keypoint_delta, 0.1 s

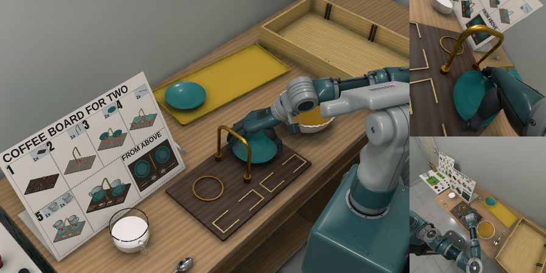R 137 1050 959, -1 100 0, -99 -1 11, 96, tips 16 -22 117, 22 119 117, 5 116 120, -12 114 118, -28 109 99. Base. Camera 1090, 0 72 69, 100 1 0

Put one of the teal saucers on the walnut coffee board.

R500502501t497504501i499486506m500495502r501494502l500501500 B500500500
